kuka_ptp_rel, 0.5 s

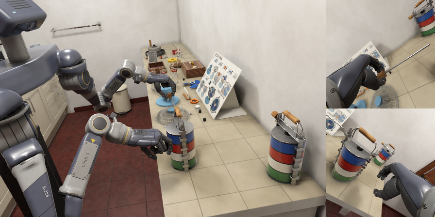R joints 41 43 -85 129 4 -87 50, 442 -59 970, 33 7 -94, 92 20 34, 37, tips 15 21 125, 24 73 126, 7 73 126, -10 40 66, -21 40 59. L joints 85 45 -67 127 32 -78 24, 462 341 1010, 34 5 -94, -92 -17 -34, 16, tips 15 -32 124, 24 -62 125, 7 -62 125, -10 -43 56, -21 -39 53. Torso joints 564. Base. Camera 549 -694 1471, -11 88 -46, 99 6 -12

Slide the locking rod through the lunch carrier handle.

R: PTP_REL {A1 0.09, A2 -0.08, A3 -0.16, A4 0.00, A5 -0.12, A6 0.07, A7 0.02}
R: GRIP(36.9)
L: PTP_REL {A1 -3.86, A2 1.01, A3 -0.86, A4 0.03, A5 -0.59, A6 -0.15, A7 2.49}
L: GRIP(1.0)
